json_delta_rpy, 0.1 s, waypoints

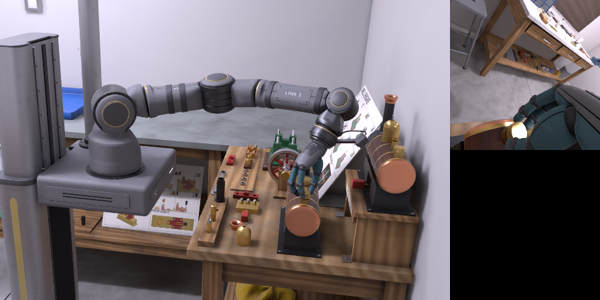R 543 -85 152, 1 0 -100, -73 -68 -1, 20, tips 12 22 105, 21 54 106, 5 55 105. Base. Camera 505 -1173 636, -13 93 -34, 99 15 4

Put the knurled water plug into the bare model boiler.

{"arm": {"position": {"x": 0.4, "y": 0.5, "z": 0.5}, "rotation": {"roll": -0.2, "pitch": -0.1, "yaw": 58.9}, "grip": 0.36, "thumb": {"thumb_x": 0.0, "thumb_y": -3.1, "thumb_z": -0.1}, "index": {"index_x": -0.9, "index_y": 7.0, "index_z": 0.0}, "middle": {"middle_x": 0.0, "middle_y": 5.0, "middle_z": 0.1}}, "base": {"forward": 0.6, "left": -0.5, "turn_left": 0.0}}
